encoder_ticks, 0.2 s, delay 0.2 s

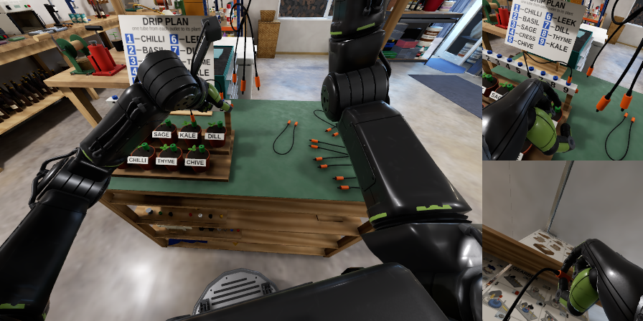R joints 99 12 -19 75 2 -45 21, 609 -197 732, 100 0 0, 0 0 100, 1, tips 14 35 106, 18 56 109, 7 45 63, -10 43 56, -22 42 51. L joints 76 12 -52 110 34 -98 110, 519 -57 264, 29 -64 -71, -91 -41 0, 19, tips 16 -23 106, 17 -71 108, 7 -43 74, -10 -41 66, -21 -39 59. Torso joints 375. Base. Camera 101 -17 492, 65 -14 -74, -21 -98 0
3179,2188,1830,2904,2072,1534,2284,1,14,35,106,18,56,109,7,45,63,-10,43,56,-22,42,51,2912,2188,1451,3295,2437,931,3295,19,16,-23,106,17,-71,108,7,-43,74,-10,-41,66,-21,-39,59,375,0,0,2048

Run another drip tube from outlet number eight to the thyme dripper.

3179,2187,1830,2904,2072,1533,2285,0,19,49,99,22,40,97,7,45,63,-10,44,55,-22,42,51,2912,2188,1451,3296,2437,930,3295,19,16,-23,106,16,-71,108,7,-43,74,-10,-41,65,-21,-39,59,375,0,0,2048
